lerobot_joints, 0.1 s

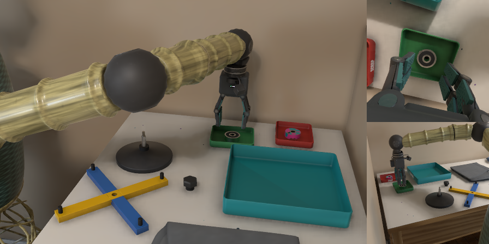R joints 115 29 68 87 112 83 -14, 819 -79 65, 0 0 -100, -92 39 0, 63. Torso joints 429. Base. Camera 442 -1163 614, 18 88 -44, 98 -20 1
{"j1.pos": 115.0, "j2.pos": 28.5, "j3.pos": 68.4, "j4.pos": 87.2, "j5.pos": 112.5, "j6.pos": 82.8, "j7.pos": -13.8, "grip.pos": 56, "t1.pos": 428.6, "forward.pos": 0.0, "left.pos": 0.0, "turn_left.pos": 0.0}

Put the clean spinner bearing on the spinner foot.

{"j1.pos": 114.9, "j2.pos": 28.9, "j3.pos": 68.2, "j4.pos": 87.4, "j5.pos": 112.3, "j6.pos": 82.6, "j7.pos": -14.0, "grip.pos": 56, "t1.pos": 428.6, "forward.pos": 0.1, "left.pos": 0.0, "turn_left.pos": 0.0}
